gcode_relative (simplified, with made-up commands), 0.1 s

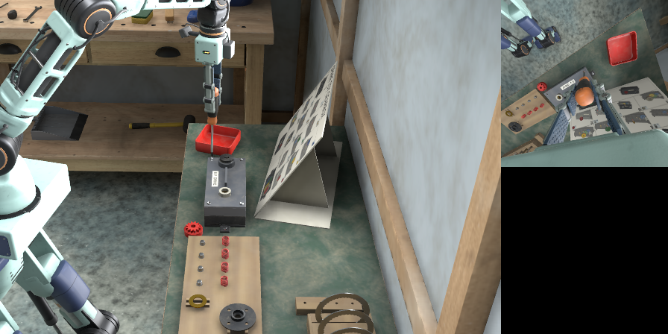R 402 392 244, 0 -1 -100, 6 100 -1, 32. Base. Camera 799 -1054 1051, -16 81 -56, 98 22 3

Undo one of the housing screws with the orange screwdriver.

G91 G1 X0.4 Y-0.9 Z0.5 A0.1 B0.1 C-11.8 S0.0
